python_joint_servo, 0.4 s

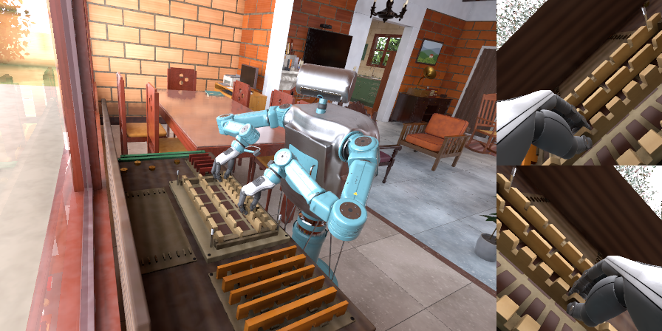R joints 81 39 -78 134 36 -100 85, 464 -123 56, 4 -2 -100, 100 0 4, 5, tips 15 37 124, 24 57 125, 6 58 125. L joints 72 40 -71 135 33 -100 80, 465 122 53, 4 -2 -100, -100 1 -4, 5, tips 15 -37 124, 24 -57 126, 7 -58 125. Torso joints 203. Base. Camera 907 827 586, -47 -79 -40, -88 46 13
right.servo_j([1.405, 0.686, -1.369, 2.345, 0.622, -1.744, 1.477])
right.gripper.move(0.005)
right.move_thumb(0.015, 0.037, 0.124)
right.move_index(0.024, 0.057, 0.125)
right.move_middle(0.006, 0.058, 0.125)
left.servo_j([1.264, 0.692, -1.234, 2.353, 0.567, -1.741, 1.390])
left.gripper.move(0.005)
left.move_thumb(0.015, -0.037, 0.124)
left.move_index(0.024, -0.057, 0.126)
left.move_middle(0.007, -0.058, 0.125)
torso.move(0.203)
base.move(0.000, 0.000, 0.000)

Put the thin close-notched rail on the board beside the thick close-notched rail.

right.servo_j([1.381, 0.687, -1.385, 2.335, 0.585, -1.721, 1.480])
right.gripper.move(0.000)
right.move_thumb(0.017, 0.048, 0.120)
right.move_index(0.023, 0.052, 0.123)
right.move_middle(0.006, 0.052, 0.122)
left.servo_j([1.242, 0.702, -1.249, 2.346, 0.538, -1.716, 1.387])
left.gripper.move(0.000)
left.move_thumb(0.017, -0.051, 0.120)
left.move_index(0.022, -0.049, 0.123)
left.move_middle(0.006, -0.051, 0.122)
